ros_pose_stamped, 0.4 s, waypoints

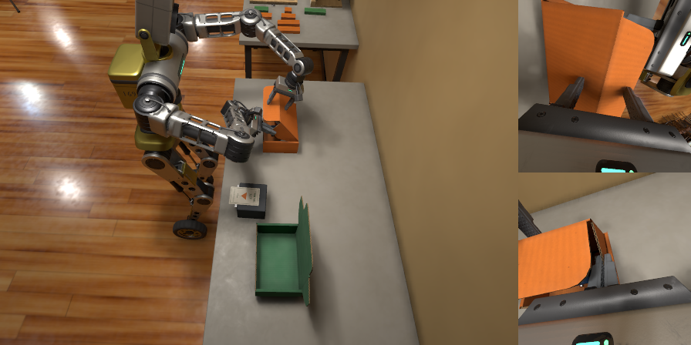R 447 -50 133, 82 0 -57, -1 -100 -2, 2. L 466 50 194, -38 -1 -92, -92 -2 38, 72. Base. Camera 402 -887 1117, 0 54 -84, 100 3 1
right_pose: {position: {x: 0.4474, y: -0.0495, z: 0.1329}, orientation: {x: -0.887, y: 0.012, z: -0.461, w: 0.008}}
right_gripper: {position: 0.0023}
left_pose: {position: {x: 0.4661, y: 0.0499, z: 0.1941}, orientation: {x: 0.701, y: -0.686, z: -0.136, w: 0.138}}
left_gripper: {position: 0.0719}
base: {forward: 0.0000, left: 0.0000, turn_left: 0.000}

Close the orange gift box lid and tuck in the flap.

right_pose: {position: {x: 0.4400, y: -0.0528, z: 0.1281}, orientation: {x: -0.890, y: 0.008, z: -0.456, w: 0.009}}
right_gripper: {position: 0.0142}
left_pose: {position: {x: 0.4661, y: 0.0508, z: 0.1927}, orientation: {x: 0.703, y: -0.685, z: -0.134, w: 0.137}}
